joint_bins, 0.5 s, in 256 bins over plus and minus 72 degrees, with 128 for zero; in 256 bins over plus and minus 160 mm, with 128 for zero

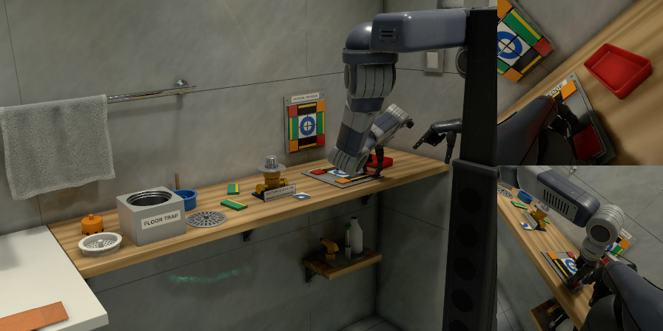R joints 8 -49 43 133 87 -73 -75, 243 -235 936, 32 19 -93, 80 46 38, 63, tips 15 -6 125, 15 100 125, 6 44 75, -10 41 66, -21 39 60. L joints -32 39 -42 67 -10 -85 71, 440 -168 843, 0 0 -100, -100 -1 0, 26, tips 15 -18 124, 15 -73 125, 6 -45 63, -10 -43 56, -22 -42 51. Torso joints 620. Base. Camera -811 1107 1400, 81 -50 -29, -54 -84 -5

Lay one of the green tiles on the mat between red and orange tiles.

128 128 128 128 128 128 128 168 128 128 128 128 128 128 128 128 128 128 128 128 128 128 128 141 127 133 134 126 124 123 81 128 129 128 128 126 128 128 128 134 128 129 132 128 129 132 128 128 128 128
